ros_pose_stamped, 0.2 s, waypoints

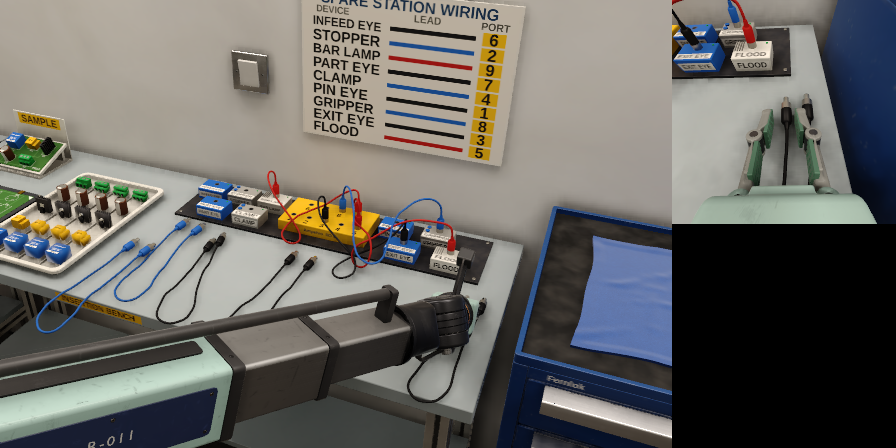R 826 -317 18, 86 4 -50, 4 -100 0, 28. Base. Camera -130 -475 753, 79 33 -52, 39 -92 1
pose: {position: {x: 0.8264, y: -0.3172, z: 0.0184}, orientation: {x: -0.866, y: -0.018, z: -0.499, w: 0.011}}
gripper: {position: 0.0276}
base: {forward: 0.0000, left: 0.0000, turn_left: 0.000}

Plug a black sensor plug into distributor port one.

pose: {position: {x: 0.8335, y: -0.3164, z: 0.0184}, orientation: {x: -0.866, y: -0.018, z: -0.500, w: 0.011}}
